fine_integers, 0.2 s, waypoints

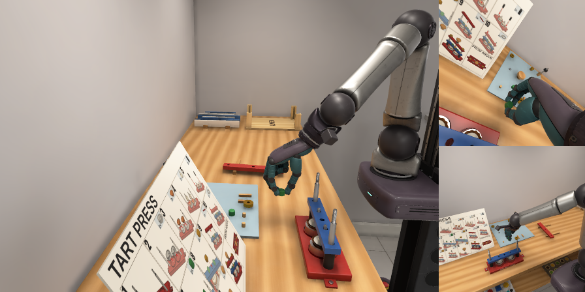R 449 285 114, 0 0 -100, 100 -7 0, 10, tips 15 34 124, 25 60 126, 6 60 125, -10 42 57, -22 41 52. Base. Camera 540 1051 488, 8 -94 -32, -100 -9 0
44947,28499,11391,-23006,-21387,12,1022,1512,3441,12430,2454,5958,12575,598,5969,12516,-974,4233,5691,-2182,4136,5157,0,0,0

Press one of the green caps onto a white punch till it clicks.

40700,33692,13012,-22626,-21803,38,0,1681,4332,12127,2303,5421,12406,598,5569,12416,-981,4243,5680,-2121,4158,5220,-2,16,-1
